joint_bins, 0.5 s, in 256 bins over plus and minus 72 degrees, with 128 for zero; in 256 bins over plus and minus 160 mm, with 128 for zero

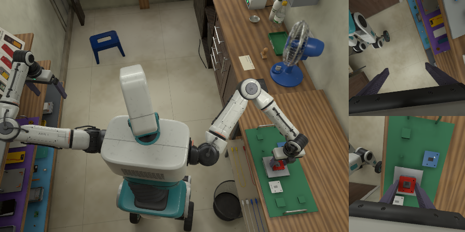R joints 116 23 99 110 -107 -65 38, 151 -608 884, 0 0 -100, 25 -97 0, 55. L joints 30 118 -15 97 117 -103 -1, 286 540 1099, 0 0 -100, 0 100 0, 128. Torso joints 323. Base. Camera -359 -191 2139, 50 9 -86, 14 -99 -3

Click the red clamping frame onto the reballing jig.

127 129 130 128 129 129 128 95 128 128 128 128 128 128 128 255 128 128 128 128
